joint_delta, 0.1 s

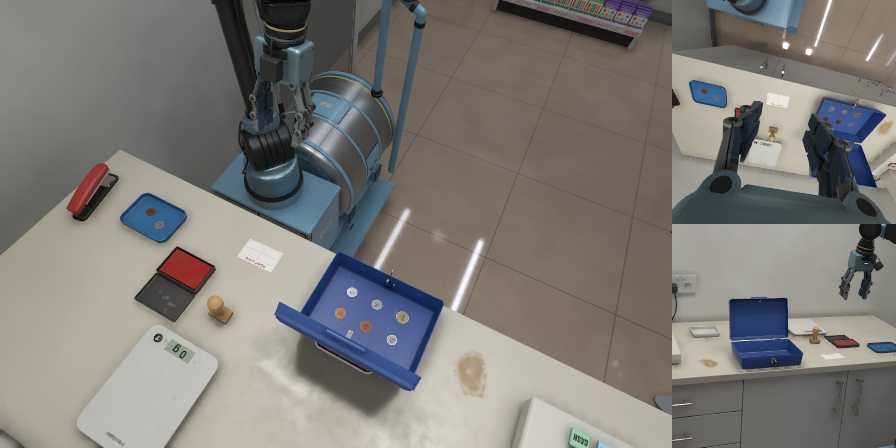R joints -54 -24 65 -11 82 55, 494 242 1207, 22 1 -98, 0 100 1, 68. Camera 955 591 1753, -49 -24 -84, -47 88 2

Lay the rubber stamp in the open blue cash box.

R512480576411438505500
